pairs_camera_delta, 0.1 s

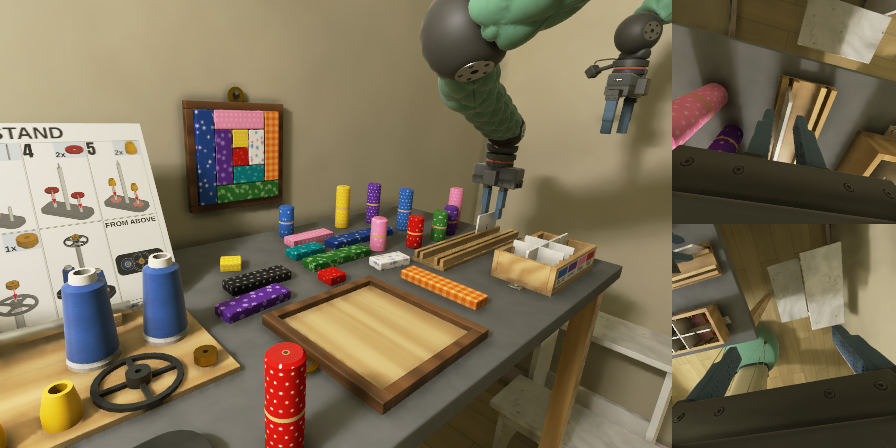R 669 -229 958, -5 96 29, 76 -15 63, 110. L 399 -29 1023, -5 96 29, 67 25 -70, 24. Base. Camera 317, 5 -96 -29

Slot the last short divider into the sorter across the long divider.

R: position x=+0 y=+0 z=+0 rotation rx=+0.1 ry=+0.0 rz=+0.0 | L: position x=-1 y=+11 z=+3 rotation rx=+0.2 ry=+0.0 rz=+0.0 | base forward=+0 left=+0 turn_left=+0.0
